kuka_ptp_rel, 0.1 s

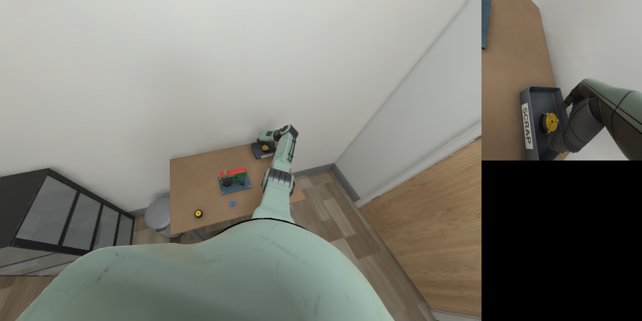R joints -6 45 41 38 -64 -95, 801 191 60, 34 -1 -94, 10 99 3, 42, tips 19 14 149, 19 99 150, 8 53 89, -13 49 80. Torso joints 634. Base. Head 26 54. Camera 96 32 854, 53 26 -81, 44 -90 0

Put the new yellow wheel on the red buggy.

PTP_REL {A1 0.74, A2 -2.51, A3 5.93, A4 -0.55, A5 -3.17, A6 1.57}
GRIP(47.9)
